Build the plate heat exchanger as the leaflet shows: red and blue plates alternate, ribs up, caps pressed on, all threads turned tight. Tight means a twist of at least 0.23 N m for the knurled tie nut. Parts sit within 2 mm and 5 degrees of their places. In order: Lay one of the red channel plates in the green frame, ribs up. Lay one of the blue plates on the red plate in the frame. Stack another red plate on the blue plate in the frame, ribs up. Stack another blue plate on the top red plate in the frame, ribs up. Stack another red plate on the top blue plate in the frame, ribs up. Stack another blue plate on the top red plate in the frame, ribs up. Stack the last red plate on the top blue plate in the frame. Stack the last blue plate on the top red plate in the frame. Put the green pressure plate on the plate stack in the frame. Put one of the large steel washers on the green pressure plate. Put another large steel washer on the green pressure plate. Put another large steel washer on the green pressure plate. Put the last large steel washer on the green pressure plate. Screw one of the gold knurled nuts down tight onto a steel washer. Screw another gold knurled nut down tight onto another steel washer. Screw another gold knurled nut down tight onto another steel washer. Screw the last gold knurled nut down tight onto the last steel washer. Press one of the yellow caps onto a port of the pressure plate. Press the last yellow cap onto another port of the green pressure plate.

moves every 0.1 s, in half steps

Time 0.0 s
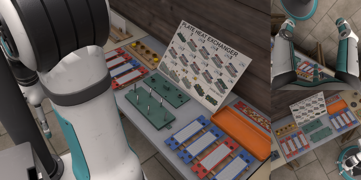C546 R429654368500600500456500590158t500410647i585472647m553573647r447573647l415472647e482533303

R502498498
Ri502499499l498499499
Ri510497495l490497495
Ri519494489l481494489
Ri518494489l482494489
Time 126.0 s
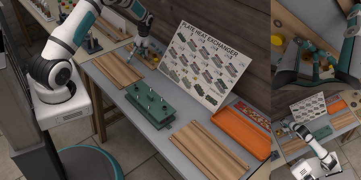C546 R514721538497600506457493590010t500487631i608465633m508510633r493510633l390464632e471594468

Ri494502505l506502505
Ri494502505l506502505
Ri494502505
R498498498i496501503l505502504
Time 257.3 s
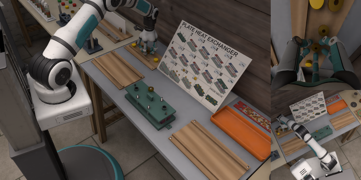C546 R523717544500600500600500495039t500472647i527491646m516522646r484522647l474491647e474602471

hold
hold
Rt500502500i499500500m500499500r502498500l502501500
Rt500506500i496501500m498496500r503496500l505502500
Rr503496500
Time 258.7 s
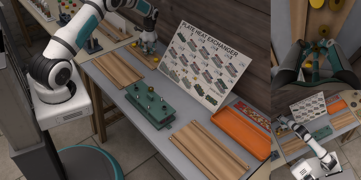C546 R523718544500600500600500495023t500482647i519494646m512517647r489515647l483495647e474602472

hold
Rl511504494
Rt500508496i490503495m493491495r506489494l509503496
Rt500507497i492503496m494492496r505491495l507503497
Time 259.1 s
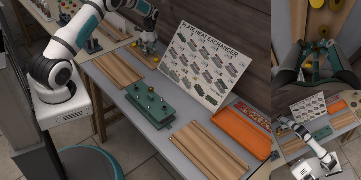C546 R523718544500600500600500495022t500482647i519494646m513517647r490515647l483495646e474602472

hold
hold
hold
R498482498
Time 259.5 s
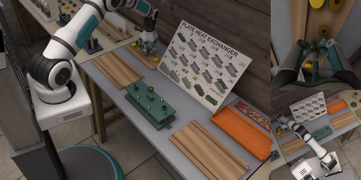C546 R523718544500600500600500495022t500482647i519494646m513517647r489515647l483494647e474602472

R498462498
R499442496
R500432488500496500500
R500430474500492500500
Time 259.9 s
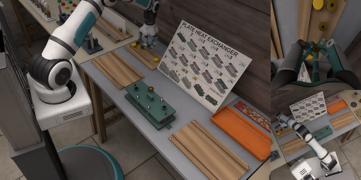C546 R523705543500600500600500497022t500482647i519494646m513517647r489515647l483494647e472596469

R499438457500486500500
R499450445500482500500
R499462435500478500500t500508496i491502495m493492495r506491495l508504495
R497472422500472500500
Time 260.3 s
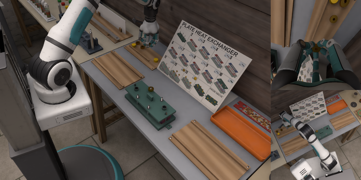C546 R523695530500600501599500513022t500482647i519494646m512517647r489515647l483494647e470584460

R497478410500470502500
R498484402498468502500i490503495m493490494r507490494l509505495
R499488398498466500500t500509495i489503494m492489493r508489493l510505494
R497492396500464500500t500510495i488503494r508488493l511505494
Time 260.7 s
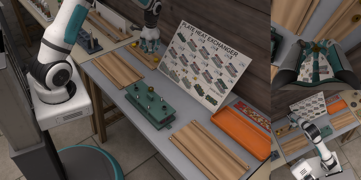C546 R523693509500600500593500537022t500482647i519494646m512517647r489515647l483495646e467573448

R497496396500464500500
R497498396498464500500
R497498398498464500500
R497498398500466500500
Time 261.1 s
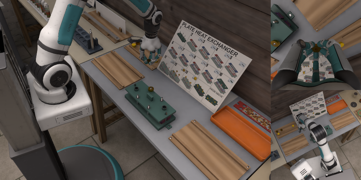C546 R522693486500600501579500561022t500483647i519494646m512517647r489515647l483495646e463565436

R497498396500466500500
R499498396498464500500
R497498398498464500500
R497498398498464500500
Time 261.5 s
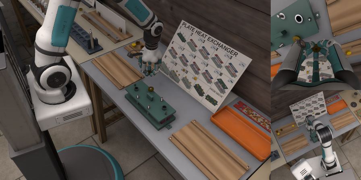C546 R522693467500600501562499578022t500483647i519494646m512517647r489515647l483495646e460560426

R497498396498464500500
R499498398500464500500
R497498398500466500500
R497498396498466500500
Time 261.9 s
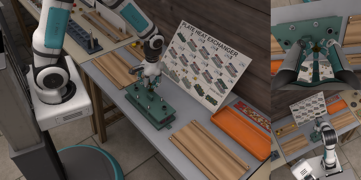C546 R521693441500600501536499593022t500483647i519494646m512517647r489515647l483495646e456557417

R497500398498464500500
R498502404498466500500
R498506416498472500500
R499514443498480500500
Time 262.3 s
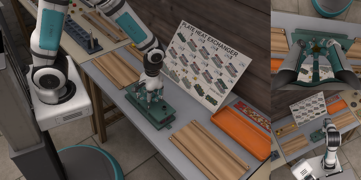C546 R521694422500600501514499599022t500483647i519494646m512517647r489515647l483495646e454556410

R501522472498490500500
R500516490t500508497i491503496m493490494r507489494l508505496
Rt500507497i493502497m494492495r506491495l507504497
hold
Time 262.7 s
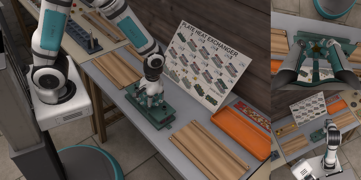C546 R521697420500600500511500599022t500482647i519494646m512517647r489515647l483495647e456556410

Rl507505496
Ri492503496
R498502500
R498508502
R500510502
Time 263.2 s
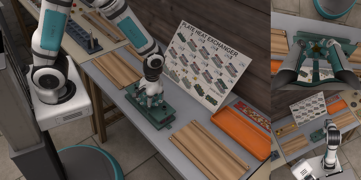C546 R521698420500600500511500599022t500482647i519494646m512517647r489515647l483495647e457557410

R500508500
R498508498
R498510498
R500510498
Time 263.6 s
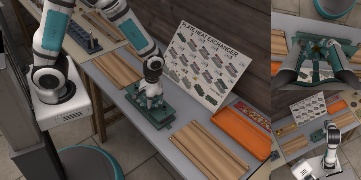C546 R521700420500600500511500599022t500482647i519494646m512517647r489515647l483495647e459557410

R500508498
R498508500
R498508500
hold
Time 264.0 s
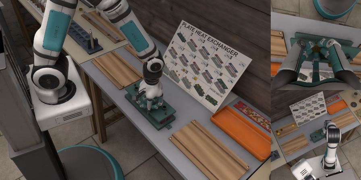C546 R521702420500600500511500599022t500482647i519494646m512517646r490515647l483495647e461558411

R498498500t501508496i491503495m492491494r506490494l508504495
Rt501508496i490503495m492490494r506489494l509504495
R500500498t501508496
Rt501508496
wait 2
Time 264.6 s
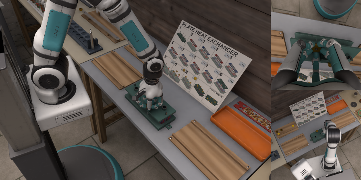C546 R521702420500600500511500599022t500482647i519494646m512517646r489515647l483495646e460558411

R500498500500542500500t501509495m492489493r507488493
R498498500500584500500t501512493i485505492m489485490r510484490l514506491
R498498500500598500500t501515492i482506490m487484488r512482488l517507489
R498498502500600500500t501516491i481507488m486482487r513481486l519508488
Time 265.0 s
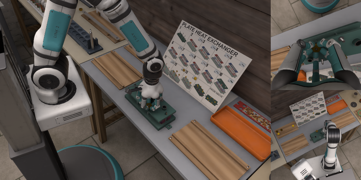C546 R521702420500600500565500576021t500482647i519494646m512516646r490514647l483495646e460558411

R498498502500600500500t501516491
R500498502500600498500t501516491
R500498502500602500500t501516491m483488488
R500498502500602500500
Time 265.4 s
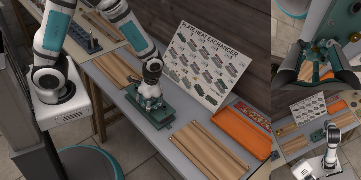C546 R520702421500600500600500510021t500482647i518495646m513514646r489514647l483494646e460558411

R502498500500600500500
R502498500500600500500
R502498500500600500500
R502498500500600498500t501516491i482505489m483487488
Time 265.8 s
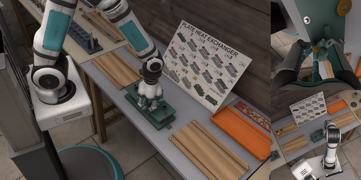C546 R520702421500600500579500439021t500483647i517493646m513514646r489515647l483495646e460558411

R502498500500600498500
R502498500500598500500
R502498498500574500500
R502498498500546500500t501515492i482504490m482487488
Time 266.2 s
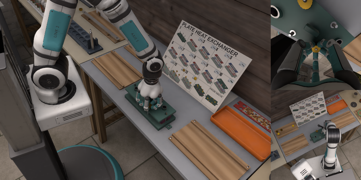C546 R520702421500600500528500404021t500483647i518495645m512515646r488514647l483494646e460558411

R500498498500534498500
R500498498500534498500
R500498498500534500500
R500498498500536500500
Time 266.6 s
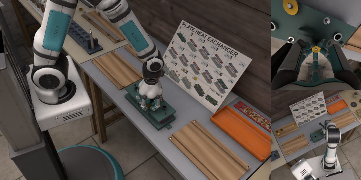C546 R520702421500600500502500400021t500483647i518495646m512515646r488514647l483494646e460558411

R500498498500560498500
R500498498500586498500t501515491i482503490m482488488r516482485l519509487
R500498498500598500500
R500498498500600500500
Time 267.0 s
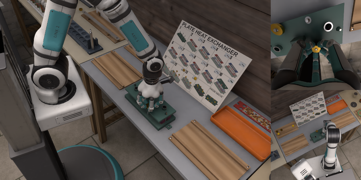C546 R521702421500600500441500419021t500483646i518495646m512516646r488515647l483494646e460558411

R498498498500600500500
R498498498504594499500t501511494i486502493m486490491r512486490l515507491
R497496495515558496500t500504498i495501498m495497497r504495497l505503497
R497494493524512492500t500499500i500499500m499500500r499500500l499500500
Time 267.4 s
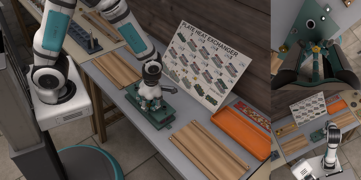C546 R521702421502600507408505461022t500482647i518495646m512516646r488515647l482494647e460558410

R497494495516460489500i501500500m500501500
R498496498504418488500t500500499m500501500r500501499l500500499
R498498500498400488500t500500499i501500499m501501500r501501499l500500499
R498498498496396487500t500497499i502498499m502502499r499503499l498500499
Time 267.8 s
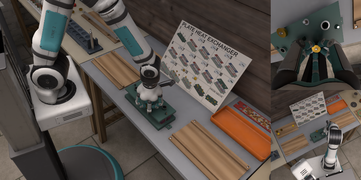C546 R521702421504599513448513416026t500481646i520495646m513518646r486516647l481493646e458557408

R498498498496396487500t500494500i504497500m504504500r498505500l496499500
R498498498496398487500t500494500r499505499
R498500498496398487500t500497501m502502501r500502500
R500500498496398487500i500500501m500500501
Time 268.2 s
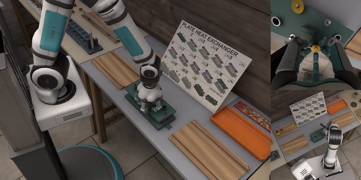C546 R520702421504599513524511404035t500475647i524492646m516521646r485521647l477492646e458557408

R500498500496398485500m498499500
R498498500496398485500m498499500
R498498498494398487500m499499500
R500498498494398487500
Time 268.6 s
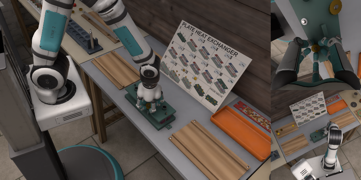C546 R521701421505599512586502448034t500475647i523493647m514520646r485520647l477492647e458557408

R500500500496398487500
R498500500496398487500
R498498498496398487500
R498498498496398487500
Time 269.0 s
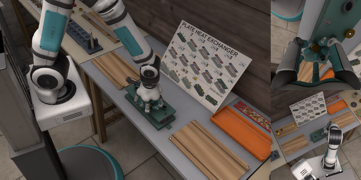C546 R521701421504599513597493523033t500475647i523493647m515520647r485520647l477492647e458557408

R500498498494398487500
R500500500494398487500
R498500500496398487500
R498498498496398487500
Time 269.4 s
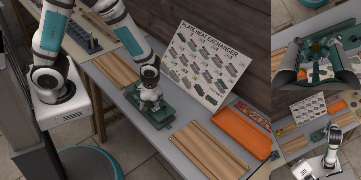C546 R521702421504599513551487585033t500475647i523493647m515520647r486520647l477492647e458557408

R498498498496398487500
R498498500496398487500
R500500500496398487500
R500500498494398485500
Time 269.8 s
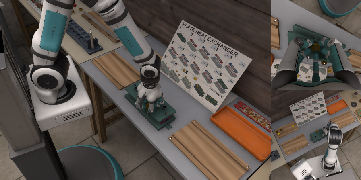C546 R521702421504599513475489596033t500475647i523493647m515520647r486520647l477492647e458557408

R498498498494398485500
R498498498496398487500
R498498498496398487500t500502500i499500500r501499500
R498502500496418489500t500505500i495501500m497497500r503496500l504502500
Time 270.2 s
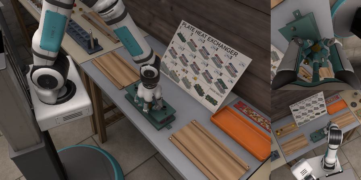C546 R521701421505599513415497553032t500476647i523493647m515520647r486520647l477492647e458557408

R498506500497446493500t500506500m497496500
R500506498499470496500t500506500i494502500m497496500r503495500l505502500
R500502498t500501500i497501500m497496500r503495500l505502500
Rt500503498i496501498m498497498r502497498l502501499
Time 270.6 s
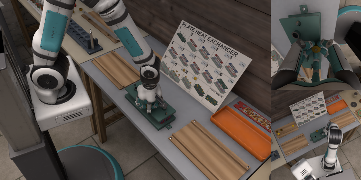C546 R521702421505599512406500535025t500480648i519494648m512517647r488516648l481494647e459557408

Rt500509495i489503493m494490493r507491493l509503494
Rt500515492i481506489m490484489r511485489l516505490
R500500498501532504500t500512494i485505491m492487492r509488492l513504492
R498500498504574511500
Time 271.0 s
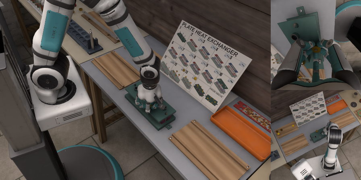C546 R521703421504599512414498551022t500482646i518494646m511516646r489515646l483494645e459557408

R498500498506598513500l512504494
R498500500504602513500t500512494i484505491m492485491r509486491l513505493
R498500500504602513500t500514493i481506489m490482489r511484489l516505491
R498500500506604513500t500515492i480507488m489481488r512483488l517505490
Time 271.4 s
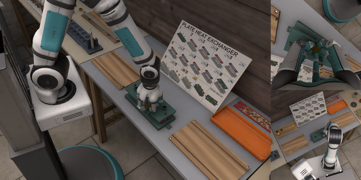C546 R521703420505599512475489596022t500482646i518494646m512516646r490516646l483495645e459557408

R498500500506590511500
R498500500505562509500t500514492m488481487
R498498502503542507500i479507487r510482488l515505491
R498498502503534505500
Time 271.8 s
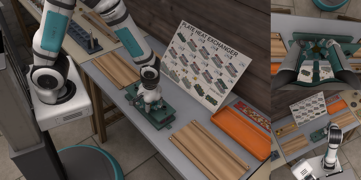C546 R521703420505599512521487597022t500482646i518494646m512516647r490516646l484495645e459557408

R498500502503534505500
R498498502503534505500
R498498502503532505500
R498500502503532505500
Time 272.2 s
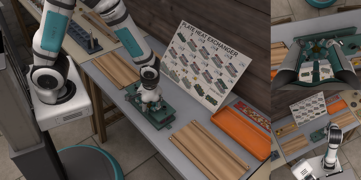C546 R521703420505599512542487590022t500482646i518494646m512516647r490516646l484495645e459557408

R498498502503534505500
R500498502503534505500
R500498502503532505500i479508487m488480486l514505492
R500498502503532505500
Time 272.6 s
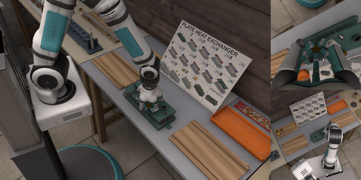C546 R521703420505599512567488574021t500482646i518494647m512516647r490515646l484495644e459557408

R500498502503534505500
R500498502503552507500
R500498502505580509500
R500498502506598511500t501514493m488480485l513504493
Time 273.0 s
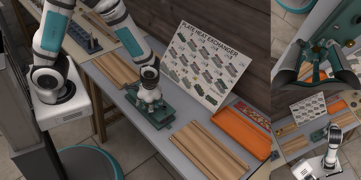C546 R520703420505599511594492533021t500482646i519494647m512516647r491515645l484495644e459557408

R500498502508602513500
R500498502508602513500
R500498502506604511500t501514492i478509485
R502498502506604511500t501515492r509484490l512505494
